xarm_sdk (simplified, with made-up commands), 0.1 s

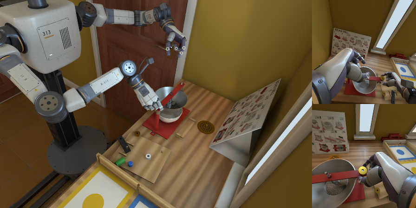R 628 103 1028, 23 45 -87, 89 -46 0, 21, tips 16 22 124, 15 73 125, 7 44 67, -9 42 59, -22 41 54. L 588 271 1207, 26 -72 -65, -94 -34 -1, 19, tips 15 -23 125, 15 -71 125, 7 -43 74, -10 -40 66, -21 -39 60. Base. Camera 959 -500 1686, -36 63 -69, 83 55 8
right.set_servo_cartesian([628.2, 103.4, 1028.0, -179.8, -30.0, 62.4])
right.set_gripper_position(186)
right.move_thumb(15.7, 22.2, 124.4)
right.move_index(15.0, 72.6, 125.2)
right.move_middle(6.8, 43.8, 66.6)
right.move_ring(-9.3, 41.6, 59.3)
right.move_little(-21.7, 40.6, 54.3)
left.set_servo_cartesian([588.2, 271.2, 1206.6, -179.5, -49.7, -70.7])
left.set_gripper_position(172)
left.move_thumb(14.7, -22.5, 124.7)
left.move_index(15.0, -70.6, 125.2)
left.move_middle(6.6, -43.2, 74.3)
left.move_ring(-10.1, -40.4, 65.9)
left.move_little(-21.1, -39.1, 59.6)
base.move(0.0, 0.0, 0.0)

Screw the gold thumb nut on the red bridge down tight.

right.set_servo_cartesian([628.9, 103.6, 1028.8, -180.4, -20.7, 64.7])
right.set_gripper_position(253)
right.move_thumb(14.7, 17.2, 124.4)
right.move_index(15.6, 77.2, 125.3)
right.move_middle(5.8, 43.8, 72.6)
right.move_ring(-10.3, 41.7, 61.9)
right.move_little(-21.3, 40.6, 55.5)
left.set_servo_cartesian([588.0, 271.0, 1207.0, -179.5, -49.7, -70.8])
left.set_gripper_position(165)
left.move_thumb(14.8, -22.6, 124.7)
left.move_index(14.9, -70.0, 125.1)
left.move_middle(6.5, -43.4, 74.0)
left.move_ring(-10.1, -40.4, 65.3)
left.move_little(-21.5, -39.2, 59.1)
